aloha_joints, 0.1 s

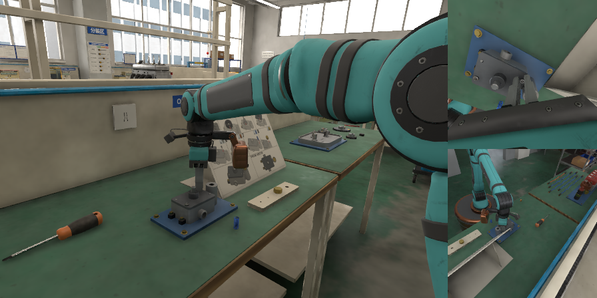R joints 27 16 88 0 76 118, 731 -340 71, 0 0 -100, 58 -81 0, 10. Camera 289 212 390, 53 -80 -28, -83 -56 4
[0.469, 0.271, 1.532, 0.000, 1.332, 2.051, 0.09]

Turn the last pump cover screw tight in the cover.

[0.470, 0.271, 1.531, 0.000, 1.334, 2.225, 0.00]
